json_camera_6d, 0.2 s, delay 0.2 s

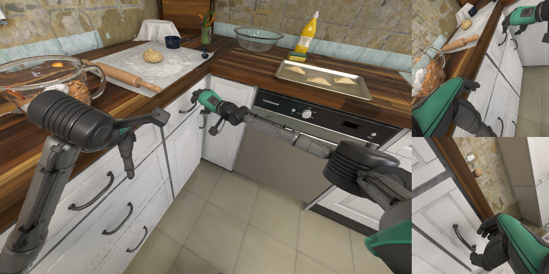R -33 -137 712, -37 2 93, -63 -74 -24, 41, tips 15 19 124, 21 75 125, 4 75 125, -12 76 122, -28 78 109. L -190 45 408, -6 71 70, 30 68 -67, 96, tips 15 12 123, 21 -106 124, 4 -106 125, -13 -107 122, -28 -104 102. Camera 458, 6 -71 -70
{"right": {"position": [-0.033, -0.137, 0.712], "rotation": [-0.681, 0.675, -0.285, -0.633, -0.737, -0.235], "gripper": 0.041, "thumb": [0.015, 0.019, 0.124], "index": [0.021, 0.075, 0.125], "middle": [0.004, 0.075, 0.125], "ring": [-0.012, 0.076, 0.122], "little": [-0.028, 0.078, 0.109]}, "left": {"position": [-0.190, 0.045, 0.408], "rotation": [0.953, -0.168, 0.254, 0.298, 0.683, -0.667], "gripper": 0.096, "thumb": [0.015, 0.012, 0.123], "index": [0.021, -0.106, 0.124], "middle": [0.004, -0.106, 0.125], "ring": [-0.013, -0.107, 0.122], "little": [-0.028, -0.104, 0.102]}}

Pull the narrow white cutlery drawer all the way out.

{"right": {"position": [-0.040, -0.137, 0.722], "rotation": [-0.680, 0.675, -0.285, -0.633, -0.737, -0.235], "gripper": 0.032, "thumb": [0.015, 0.024, 0.124], "index": [0.021, 0.070, 0.125], "middle": [0.004, 0.070, 0.125], "ring": [-0.012, 0.071, 0.122], "little": [-0.028, 0.073, 0.109]}, "left": {"position": [-0.190, 0.045, 0.408], "rotation": [0.952, -0.169, 0.254, 0.298, 0.683, -0.667], "gripper": 0.096, "thumb": [0.015, 0.012, 0.123], "index": [0.021, -0.106, 0.124], "middle": [0.004, -0.106, 0.125], "ring": [-0.013, -0.107, 0.122], "little": [-0.028, -0.104, 0.102]}}
